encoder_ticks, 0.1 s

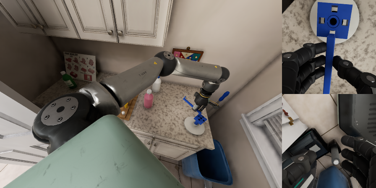R joints 12 29 -122 48 4 -17 27, 60 -327 558, -1 0 -100, 0 100 0, 40, tips 0 -30 145, 23 28 146, 0 28 146, -23 28 146. L joints 92 5 -110 56 -69 13 130, 657 32 1087, 6 -9 -99, -97 24 -8, 6, tips 0 13 145, 23 -11 146, 0 -11 146, -23 -11 146. Torso joints 940. Base. Head 45 48. Camera 111 54 1665, 47 47 -74, 70 -71 0
2180,2380,657,2595,2099,1854,2350,40,0,-30,145,23,28,146,0,28,146,-23,28,146,3100,2102,799,2681,1266,2200,3522,6,0,13,145,23,-11,146,0,-11,146,-23,-11,146,940,0,0,2048,2556,2594

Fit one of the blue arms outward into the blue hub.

2180,2380,657,2595,2099,1854,2350,40,0,-30,145,23,28,146,0,28,146,-23,28,146,3095,2090,795,2666,1263,2204,3520,0,0,-12,131,23,3,139,0,2,140,-23,3,140,940,0,0,2048,2555,2594
